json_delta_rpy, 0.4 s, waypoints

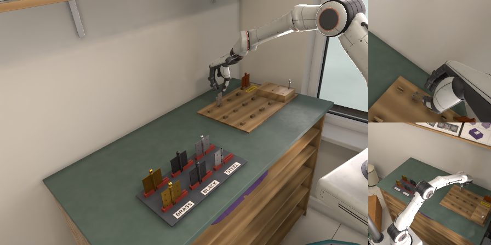R 855 38 116, 7 0 -100, 97 23 7, 23, tips 21 44 176, 33 88 178, 9 89 178, -14 57 94, -30 56 84. Base. Camera -154 782 671, 76 -39 -51, -51 -85 -11

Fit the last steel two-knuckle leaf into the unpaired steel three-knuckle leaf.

{"arm": {"position": {"x": -0.9, "y": 0.9, "z": -2.1}, "rotation": {"roll": 0.0, "pitch": -0.2, "yaw": -0.1}, "thumb": {"thumb_x": 0.0, "thumb_y": 0.6, "thumb_z": 0.0}, "index": {"index_x": -0.2, "index_y": 0.9, "index_z": 0.0}, "middle": {"middle_x": 0.0, "middle_y": 0.1, "middle_z": 0.0}, "ring": {"ring_x": 0.1, "ring_y": -0.3, "ring_z": -0.3}, "little": {"little_x": 0.3, "little_y": 0.0, "little_z": 0.0}}, "base": {"forward": -0.2, "left": 0.2, "turn_left": 0.0}}
